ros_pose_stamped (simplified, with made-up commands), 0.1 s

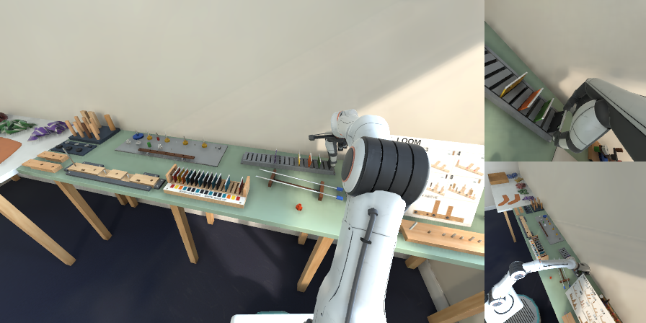R 763 -286 74, -4 -25 -97, 98 -21 2, 36, tips 21 26 177, 21 105 178, 9 62 105, -14 57 93, -30 56 85. Camera 28 154 643, 78 -1 -62, -1 -100 0
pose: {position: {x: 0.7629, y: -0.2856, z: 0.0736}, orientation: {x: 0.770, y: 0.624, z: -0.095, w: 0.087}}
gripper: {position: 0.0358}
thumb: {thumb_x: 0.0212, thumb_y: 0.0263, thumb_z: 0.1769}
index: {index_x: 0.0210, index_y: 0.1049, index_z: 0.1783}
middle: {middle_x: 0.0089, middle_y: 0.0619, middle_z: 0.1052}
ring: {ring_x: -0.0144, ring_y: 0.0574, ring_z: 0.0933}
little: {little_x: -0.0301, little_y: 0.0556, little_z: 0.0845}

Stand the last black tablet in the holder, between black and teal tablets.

pose: {position: {x: 0.7631, y: -0.2850, z: 0.1061}, orientation: {x: 0.770, y: 0.624, z: -0.095, w: 0.088}}
gripper: {position: 0.0208}
thumb: {thumb_x: 0.0217, thumb_y: 0.0301, thumb_z: 0.1759}
index: {index_x: 0.0210, index_y: 0.1012, index_z: 0.1781}
middle: {middle_x: 0.0089, middle_y: 0.0619, middle_z: 0.1033}
ring: {ring_x: -0.0144, ring_y: 0.0574, ring_z: 0.0914}
little: {little_x: -0.0303, little_y: 0.0556, little_z: 0.0837}
